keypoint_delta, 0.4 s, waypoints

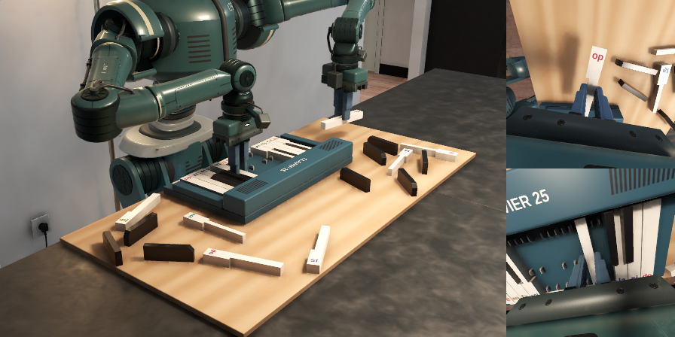R -35 533 1237, 0 100 0, -63 0 -78, 15. L 221 491 1485, 0 100 1, 65 1 -76, 15. Base. Camera 587, 0 40 92, 100 1 0

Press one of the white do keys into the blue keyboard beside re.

R500502500491500488510500511 L500488499491500512510500489 B500500500
